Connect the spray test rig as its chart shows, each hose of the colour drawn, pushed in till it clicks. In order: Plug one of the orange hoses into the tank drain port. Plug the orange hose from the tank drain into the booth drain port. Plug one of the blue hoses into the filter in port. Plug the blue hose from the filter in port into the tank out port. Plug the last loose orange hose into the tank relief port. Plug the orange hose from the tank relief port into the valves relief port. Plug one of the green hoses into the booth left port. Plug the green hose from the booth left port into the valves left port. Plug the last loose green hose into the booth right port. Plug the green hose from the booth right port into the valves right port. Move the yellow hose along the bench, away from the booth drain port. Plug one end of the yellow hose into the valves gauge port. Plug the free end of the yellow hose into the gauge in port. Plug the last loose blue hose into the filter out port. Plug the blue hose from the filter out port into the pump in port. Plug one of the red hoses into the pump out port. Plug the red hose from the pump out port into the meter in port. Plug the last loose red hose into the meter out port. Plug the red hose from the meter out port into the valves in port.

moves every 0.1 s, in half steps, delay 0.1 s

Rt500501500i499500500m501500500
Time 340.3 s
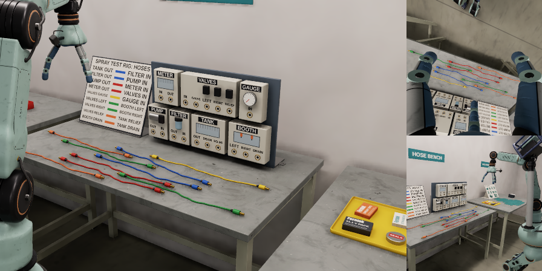C520 R403575580500600501426500567142t500418647i571541647m429541647e397529495

R510500497502502501500t500512500i490494500m510494500
R525500494503506500500
R547498488506510499500t500511499i491495499m509495499
R571498483508514499500t500507499i491495499m509495499
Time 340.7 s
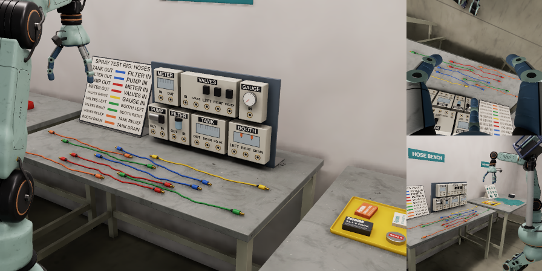C520 R408575579500600503429498570124t500430647i561535647m439535647e398529493

R584498479510518500500t500506500i490495500m510495500
R587500478511520498500t500505500i490494500m510494500
R587500478512520497500t500505500i489494500m511494500
R587498478511520496500t500507500i490494500m510494500
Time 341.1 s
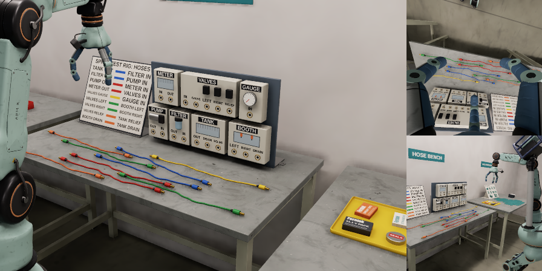C520 R427575574502599511440492579102t500437647i549529647m451529647e399528487

R588498477510520493500t500508500i490494500m510494500
R587500478510520493500t500509500i490494500m510494500
R587500478510518493500t500509500i490494500m510494500
R589500479510518493500t500509500i490494500m510494500
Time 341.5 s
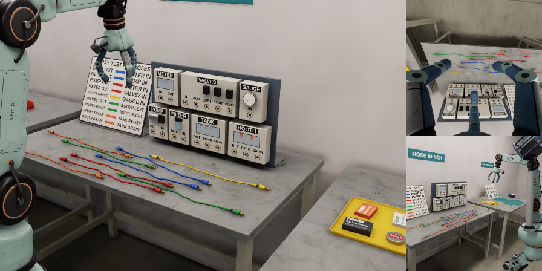C520 R446574569507598519451487586077t500447647i538522647m462522647e399527484

R589498479509518492500t500508500i490494500m510494500
R586498480509516492500t500512500i490494500m510494500
R586500480510516490500t500512500i489494500m511494500
R586502480508516489500t500512500i489494500m511494500
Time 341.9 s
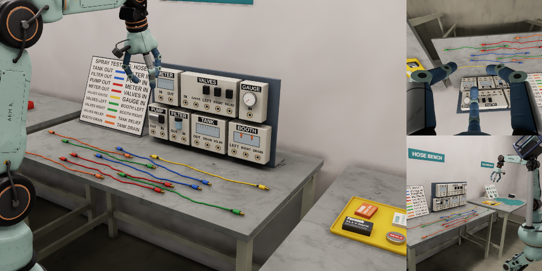C520 R465574565515596525461483591051t500460647i526515647m474515647e401527485

R586500480508516489500t500512500i495497500m505497500
R587500481508514489500t500512500i495497500m505497500
R586500480508512489500t500512500
R586500480507512488500t500503498i493496497m508496497
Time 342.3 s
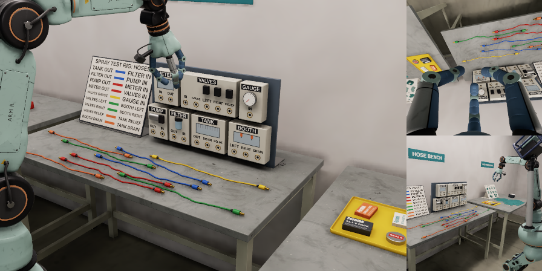C520 R484574560525593528470480593031t500475647i519511647m481511647e404528487

R586500480507512488500t500512494i481489490m519489490
R585500481507512488500t500504499i494497498m506497498
R572500484506510489500t500512496i489494494m511494494
R551500489503506492500t500515494i487492491m513492491
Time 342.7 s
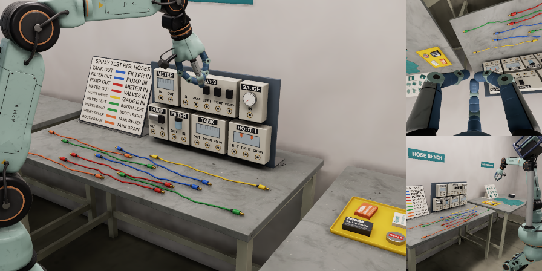C520 R502573556534589530476477594008t500483644i508505642m492505642e410530489

R528500493502504494500t500496503i510505505m490505505
R510500497
Rt500490505
Ri506504502m494504502
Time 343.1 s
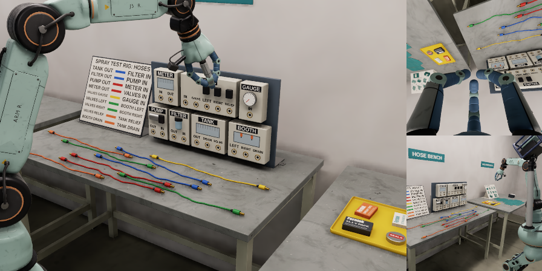C520 R506573555537588531477477594021t500480646i516509646m484508646e411531490

hold
B501501500
B504504502
B508509504
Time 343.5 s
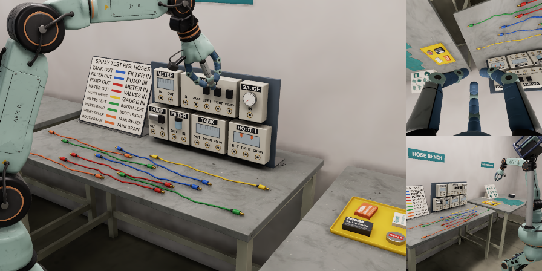C520 R506573556537588531476477594025t500479646i518510646m482510646e411531490

B512514505
B516519506
B519523508
B522526510
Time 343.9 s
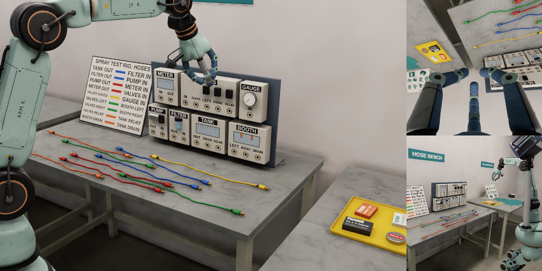C520 R503573568536588531475477594025t500479646i518510646m482510647e410531501

B525528511
B528531511
B530535512
B531536513
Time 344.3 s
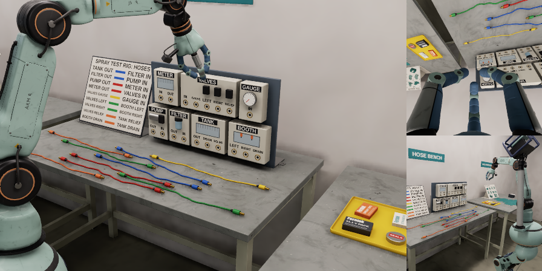C520 R498573590535588533471477593025t500479646i518510646m482510647e407531519

B531537514
B532537514
B533539514
B532538514
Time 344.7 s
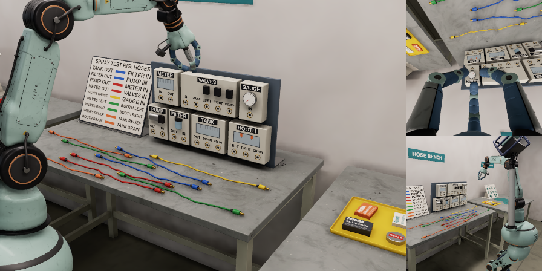C520 R490573616534588534467477592025t500479646i518510646m482510647e402531541

B531536513
B530534513
B528533512
B526531511
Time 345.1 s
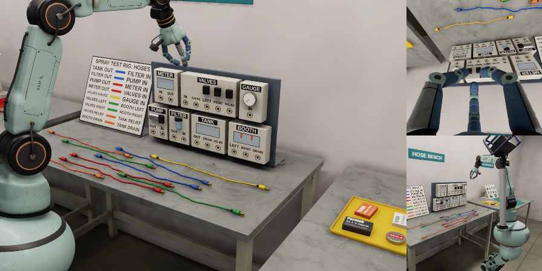C520 R481573640532588535464477590025t500479646i518510646m482510647e397531562

B523527510
B520523509
B517519507
B513515505
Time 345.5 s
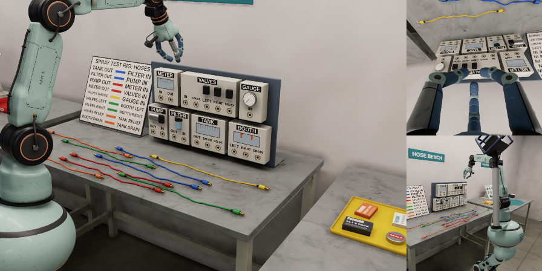C520 R475573656532588536462477589025t500479646i518510646m482510647e393531575

B509511504
B506507503
hold
R501500498
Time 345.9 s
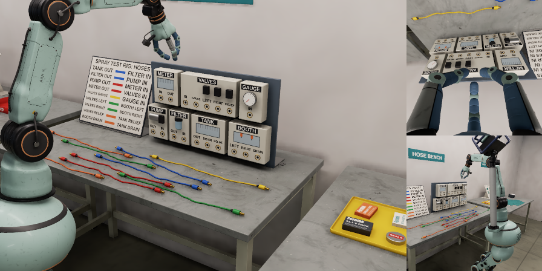C520 R473573661531588536461477589025t500479646i518510646m482510647e391531580

hold
hold
hold
hold
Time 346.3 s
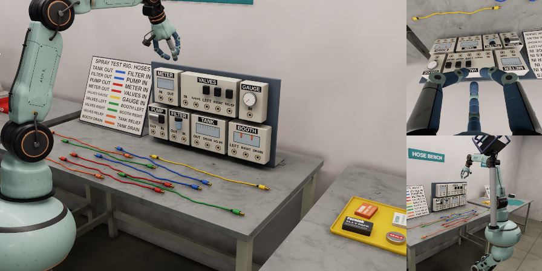C520 R473573661531588536461477589025t500479646i518510646m482510647e391531580

hold
R491510498497500500500
R478524496495502504500
R459546491488502506500
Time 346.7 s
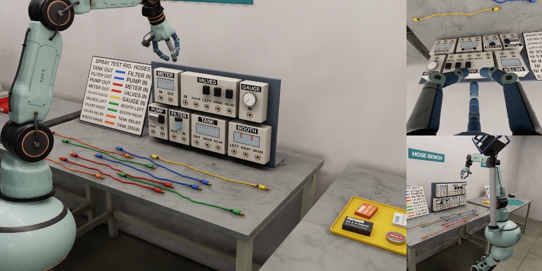C520 R471576660530589535461478590025t500479646i518510646m482510647e390530579

R442564486482502507500
R431576485478500509500
R425584483476500509500
R423588482475498506500
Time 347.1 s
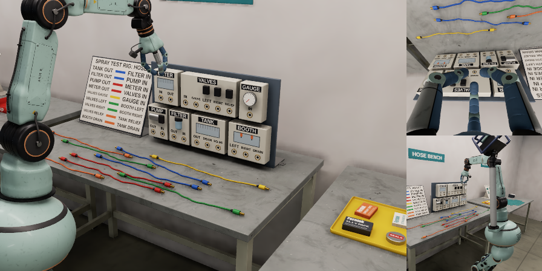C520 R457592657526594521463490592025t500479646i518510646m482510647e386529578

R422590484475496506500
R422588484475496503500
R422588484473494502500
R422588484473490502500
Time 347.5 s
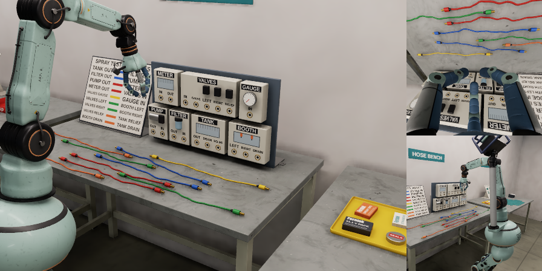C520 R440612653523597503460506591025t500479646i518510646m482510647e384529578

R422590484473488499500
R421590482472486497500
R422588484472484497500
R422590484472480497500
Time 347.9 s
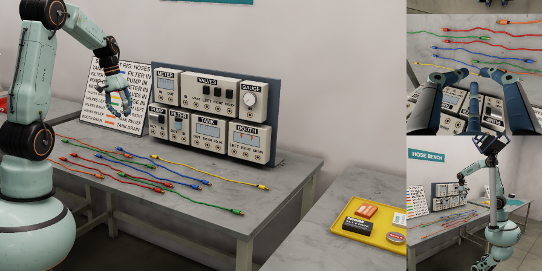C520 R423632649526596486451526583025t500479646i518510646m482510647e384531586

R422590484474478495500
R422590484474476491500
R419590484474474491500
R419590484476472489500
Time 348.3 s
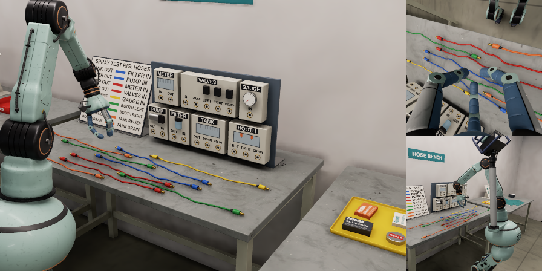C520 R406651645536589473440545566025t500479646i518510646m482510647e381537600

R423592482477470487500
R439588481480474487500
R460582480483480489500
R488558483489490492500
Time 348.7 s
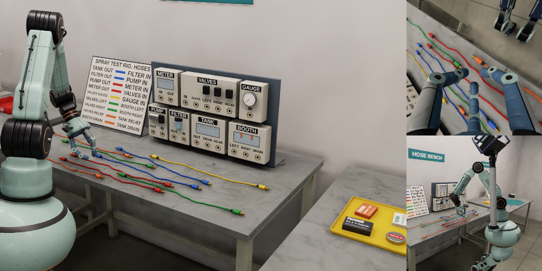C520 R393670641550580467434560546025t500479646i518510646m482510647e372548617

R507534488494498495500
R510516493
hold
R500498500500500500500
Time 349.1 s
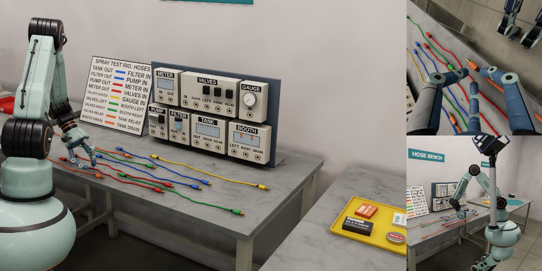C520 R394675639552578465435563543025t500479646i518510646m482510647e372551621

hold
R500500500
R507504498496500495500
R513510492494502491500
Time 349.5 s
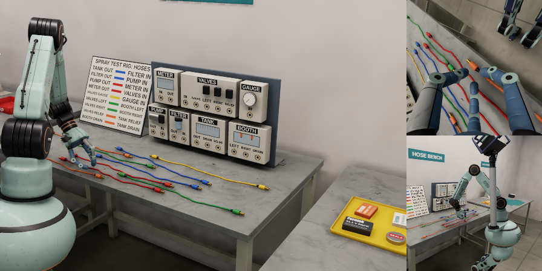C520 R395675639554576464436564542025t500479646i518510646m482510647e371552622

R518516489491502486500
R525518487487502480500
R525522487487502480500
R522524487488500483500
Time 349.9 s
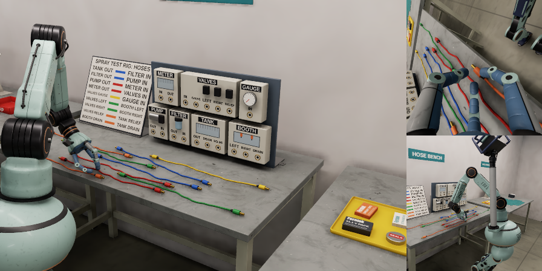C520 R400679636562566457446575538025t500479646i518510646m482510647e371559629

R514524491493500490500
R506522495
R499516494
R496510495
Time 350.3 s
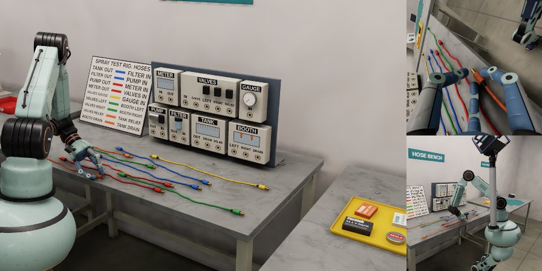C520 R402683635565562455450579535025t500479646i518510646m482509646e370565633

R496510495
R498512496m502503500
R500510497m503505500
Ri501504501m504507500
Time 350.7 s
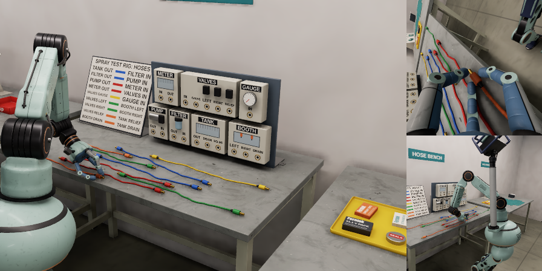C520 R401684635565562456450579536024t500479646i517507645m480505646e370565633

R502508497497500500500i501505502m504509501
Rm504510501
Ri501506502m505511501
R501504496i501507502m505512501
R501502496i501508502m506512501
Ri502507502m506512500
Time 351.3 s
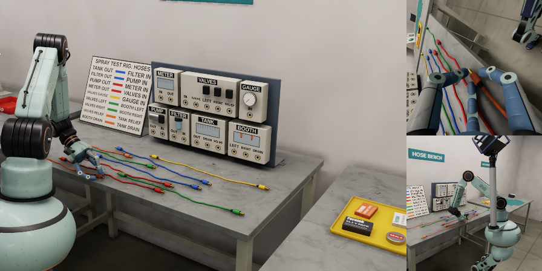C520 R401684635565562456450579536024t500479646i517508646m480507647e370565633

R500504497i502507502m506512500
Rm506512499
Rm506512499
Rt500507500i501501500m506499500
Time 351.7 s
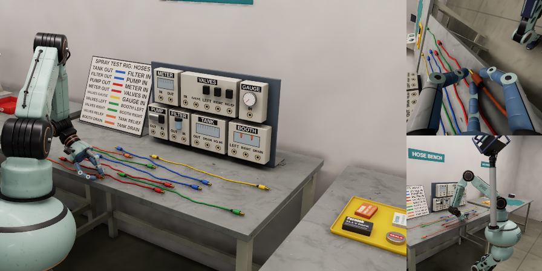C520 R401683634565562455450579536024t500479646i517510647m482509647e370565633

Rt500509500i495497500m515493495
Ri485491494m515493494
Rm516493493
Rm518495491
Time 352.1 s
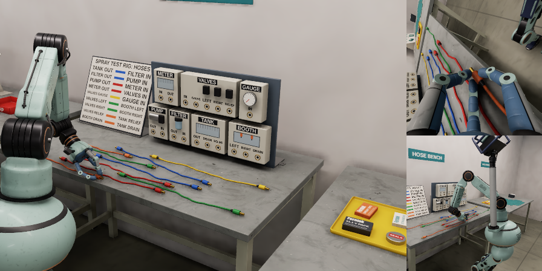C520 R401684634565562455450579536011t500488646i515506647m488503645e370565633

Rm520497490
Rt500502500i488497495m519499490
Ri487497494m517499491
Rt500503499i486497494
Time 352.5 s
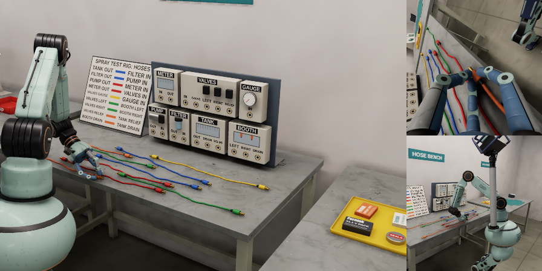C520 R401684634565561455450579535010t500488647i516504647m490501644e370565633

Rt500503498
hold
hold
hold
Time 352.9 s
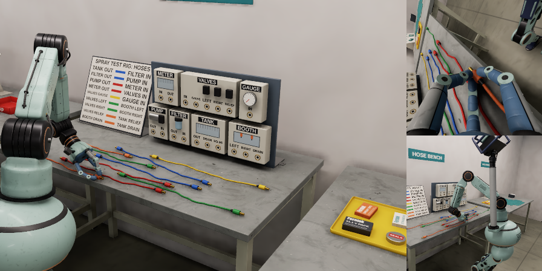C520 R401684634565561455450579535009t500489646i516504647m490501644e370565633

R500498500
R500494500
R500486500
R502478501
R508466503
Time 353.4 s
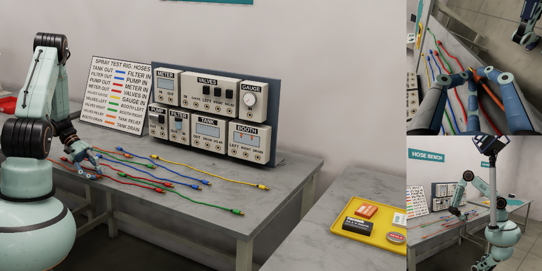C520 R401682634565561455450579535009t500489646i516505647m491502644e370563631

R514460505
R514466508
R512478507
R506488505
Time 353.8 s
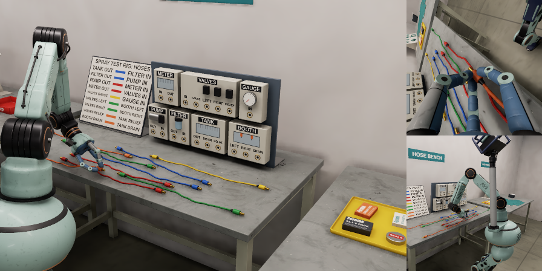C520 R404675635565562455449579535009t500489646i516505647m491502644e372558628

hold
R500500500
hold
R502500501
R512498504502500504500
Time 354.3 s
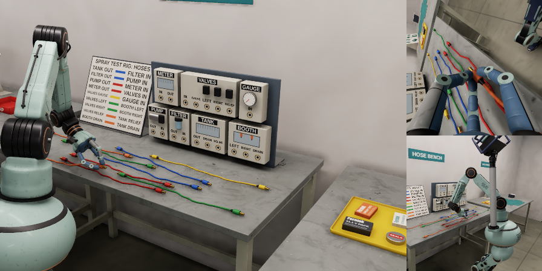C520 R404674636565561455450579535009t500489646i516505647m491502644e372558627

R527498508505500514500
R549496512509496524500
R568494519514492531500
R582492525517488533500
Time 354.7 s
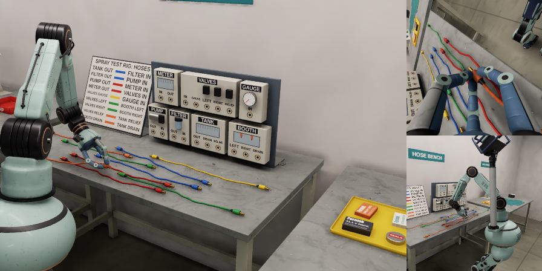C520 R412673638557571459439570538009t500489646i516505647m491502644e381552621

R586492525520484533500
R586494525521480529500
R589494525520474523500
R586494525519470517500
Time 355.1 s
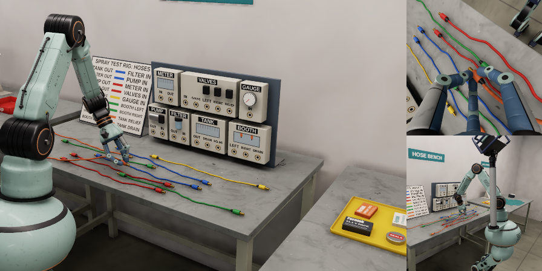C520 R431672644543587477421549537009t500489646i516505647m491502644e393546611

R583494526520468513500
R583494526521466509500
R586494525522464504500
R585496527520462500500
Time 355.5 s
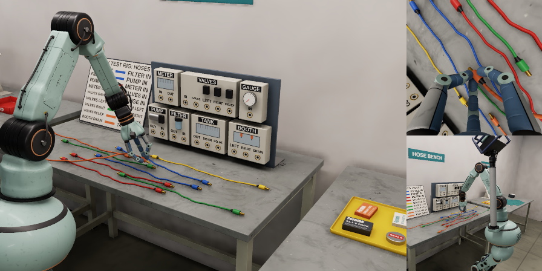C520 R449671650538593501410537522009t500489646i516505647m491502644e401544604

R581496526521460496500
R582496527522458491500
R581496526521458489500
R585496527525458484500
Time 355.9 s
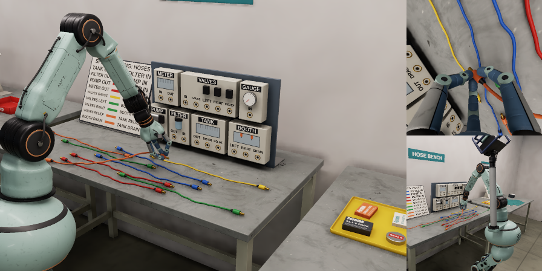C520 R467670656538589525408539500009t500489646i516505647m491502644e409547602

R585496527527458481500
R584494529519458475500
R580494531506462469500
R569500535506464469500
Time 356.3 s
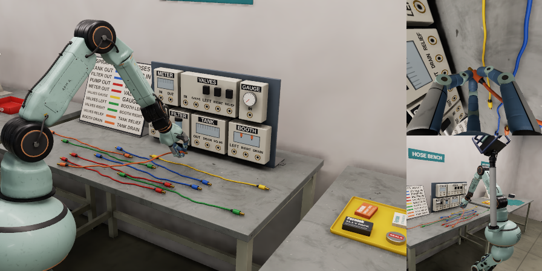C520 R485669663539578549419555479009t500489646i516505647m491502644e420553601

R558506536509466472500
R543512535509468474500
R529516535509474479500
R519516532508480483500
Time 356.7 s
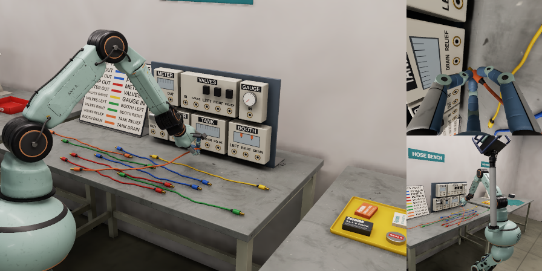C520 R497670670540567563439571464009t500489646i516505647m491502644e428561603

R515510524507486488500
R509506512505492494500
R502502504
hold
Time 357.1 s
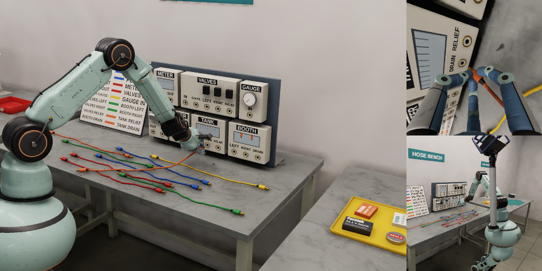C520 R499671675539561569448576462009t500489646i516505647m491502644e430565604

hold
R506498512497498500500
R513496522496496502500
R515496526
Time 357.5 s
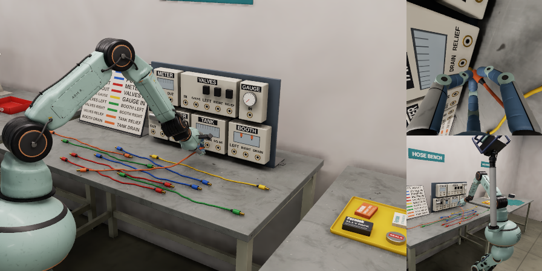C520 R500671677538562568448576460009t500489646i516505647m491502644e431565605

R513498525
R507502520
R504504518
R504500515
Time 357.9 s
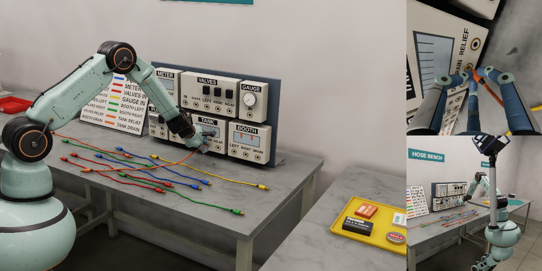C520 R502671682538563568448575460009t500489646i516505647m491502644e431568607

R506494512504500498500
R501496508510506493500
R498502506517512488500t500499501
R502504501518504486500t500497502
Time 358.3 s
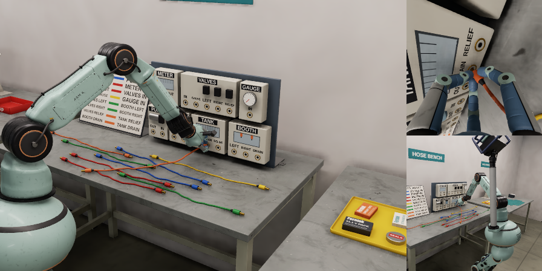C520 R503671684542558570449579465009t500490646i517506647m492503644e431569608

R506504499516490489500t500495503
R509500502504484498500t500498501
R510496503495484504500t500501499
R505494504495496504500i484495493
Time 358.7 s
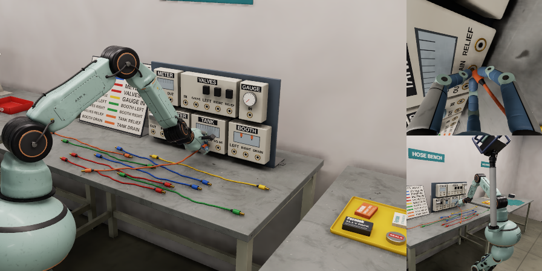C520 R504671684539552576455583467011t500486648i517506647m491503644e434571607

R499496504497510500500
hold
R500498503500504500500
hold
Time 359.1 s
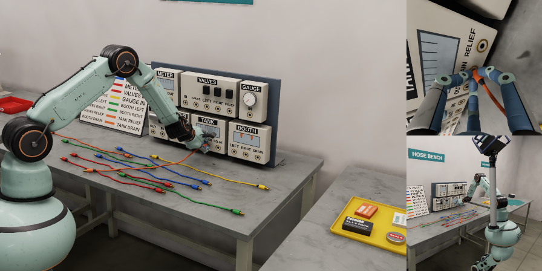C520 R504671684541554573453581466010t500488646i517506647m491503644e433570607

hold
Ri492497497m508499496
Ri499500500m500499500
Rt500498500i502501500m498501500
R500500500t500497500
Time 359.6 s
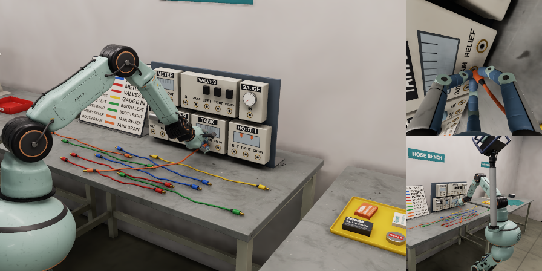C520 R504670684541554573452581467012t500488646i518507648m490503644e433570607

hold
hold
R500502497499498502500
R497504490499494502500t500499500i498499500
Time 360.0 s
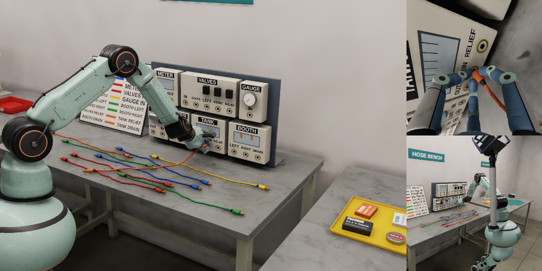C520 R504671684541554573452581466015t500485646i519507647m489504644e433570607

R496506485497492500500m500501500
R495506484497490500500t500499500i498500500
R495506486497490500500i499500500
R499504492m501501500
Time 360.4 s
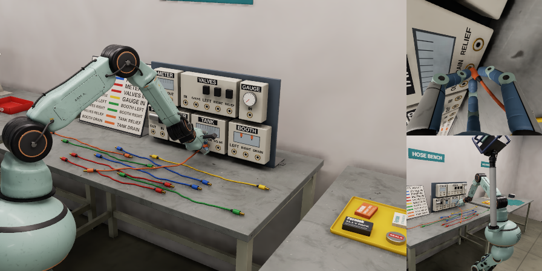C520 R502672681536556575455580462015t500484646i517507648m488504644e434570605

hold
hold
Rt500505500i492499499m498504502
Rm497504502
Rt500505500
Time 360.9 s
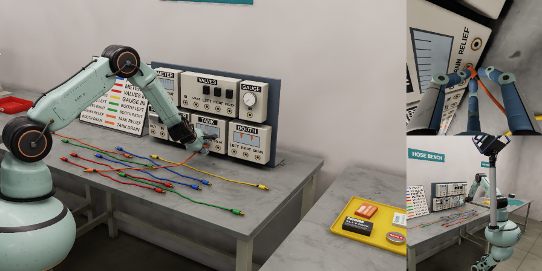C520 R503672680535556575455580461012t500486647i514506647m488506645e434570605

Rt500505500i494498500
Rt500502499i496498498m503499499
Rt500505497i493495495m507496497
R499500502
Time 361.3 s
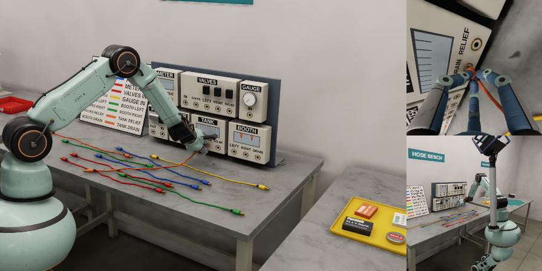C520 R503672680535556575455580461008t500490647i510506647m487507646e434570605

R501496506t500506497i493495496m507496497
R503494510
R508494513
R512496517t500503499m507496497
